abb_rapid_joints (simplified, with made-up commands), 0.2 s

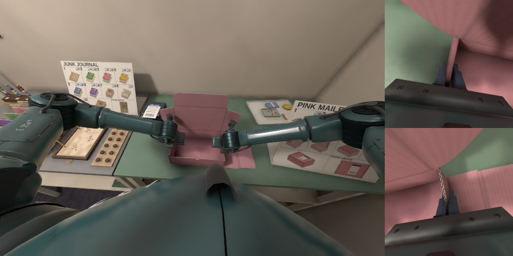R joints 82 22 -123 99 -140 57 101, 481 -76 23, 48 3 -88, 6 -100 0, 3. L joints 73 38 -109 107 -138 69 90, 453 161 33, 39 9 -92, 8 -99 -7, 14. Torso joints 454. Base. Head 9 50. Camera 103 13 578, 64 10 -76, 16 -99 0
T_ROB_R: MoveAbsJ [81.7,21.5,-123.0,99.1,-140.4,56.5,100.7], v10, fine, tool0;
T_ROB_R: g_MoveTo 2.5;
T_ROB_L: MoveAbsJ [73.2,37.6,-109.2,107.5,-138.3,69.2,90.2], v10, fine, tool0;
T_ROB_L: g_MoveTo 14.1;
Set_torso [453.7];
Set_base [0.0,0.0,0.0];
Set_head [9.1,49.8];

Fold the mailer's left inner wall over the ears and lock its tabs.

T_ROB_R: MoveAbsJ [80.4,21.3,-123.4,98.7,-144.0,56.9,102.9], v30, fine, tool0;
T_ROB_R: g_MoveTo 0.0;
T_ROB_L: MoveAbsJ [72.6,39.2,-108.8,108.0,-138.0,66.9,89.8], v40, fine, tool0;
T_ROB_L: g_MoveTo 7.6;
Set_torso [452.5];
Set_base [0.0,-0.1,0.0];
